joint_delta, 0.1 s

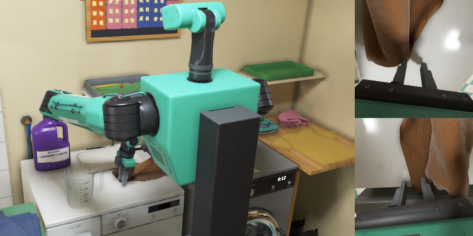R joints 54 37 -86 101 57 -77 -31, 505 -147 20, 2 1 -100, 99 13 2, 30. L joints 80 17 -121 95 71 -65 -4, 510 68 25, 5 13 -99, -100 2 -5, 30. Torso joints 801. Base. Camera -1005 691 991, 80 -47 -38, -49 -87 5

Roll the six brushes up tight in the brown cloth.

R501502501504500498501500 L501500501502501496502501 B500500500
